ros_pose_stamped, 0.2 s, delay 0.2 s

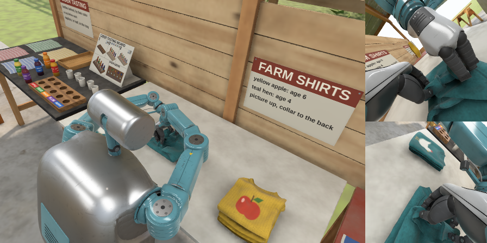R 502 179 45, -3 -26 -97, 12 96 -26, 2, tips 15 40 123, 21 57 125, 4 56 124. L 606 177 46, 4 -36 -93, -12 92 -36, 3, tips 16 -40 122, 20 -59 124, 5 -58 124. Base. Camera -164 -530 906, 61 52 -60, 67 -74 4
right_pose: {position: {x: 0.5018, y: 0.1786, z: 0.0449}, orientation: {x: -0.060, y: -0.990, z: 0.130, w: 0.008}}
right_gripper: {position: 0.0016}
right_thumb: {thumb_x: 0.0153, thumb_y: 0.0400, thumb_z: 0.1232}
right_index: {index_x: 0.0206, index_y: 0.0569, index_z: 0.1249}
right_middle: {middle_x: 0.0039, middle_y: 0.0563, middle_z: 0.1242}
left_pose: {position: {x: 0.6057, y: 0.1774, z: 0.0458}, orientation: {x: -0.062, y: 0.981, z: -0.184, w: 0.009}}
left_gripper: {position: 0.0029}
left_thumb: {thumb_x: 0.0159, thumb_y: -0.0403, thumb_z: 0.1224}
left_index: {index_x: 0.0202, index_y: -0.0586, index_z: 0.1244}
left_middle: {middle_x: 0.0046, middle_y: -0.0579, middle_z: 0.1243}
base: {forward: 0.0000, left: 0.0000, turn_left: 0.000}

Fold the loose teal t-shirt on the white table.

right_pose: {position: {x: 0.5028, y: 0.1801, z: 0.0448}, orientation: {x: -0.055, y: -0.993, z: 0.102, w: 0.009}}
right_gripper: {position: 0.0000}
right_thumb: {thumb_x: 0.0163, thumb_y: 0.0459, thumb_z: 0.1212}
right_index: {index_x: 0.0206, index_y: 0.0519, index_z: 0.1229}
right_middle: {middle_x: 0.0039, middle_y: 0.0553, middle_z: 0.1242}
left_pose: {position: {x: 0.6047, y: 0.1776, z: 0.0453}, orientation: {x: -0.058, y: 0.987, z: -0.153, w: 0.007}}
left_gripper: {position: 0.0000}
left_thumb: {thumb_x: 0.0173, thumb_y: -0.0523, thumb_z: 0.1180}
left_index: {index_x: 0.0202, index_y: -0.0485, index_z: 0.1207}
left_middle: {middle_x: 0.0048, middle_y: -0.0536, middle_z: 0.1223}
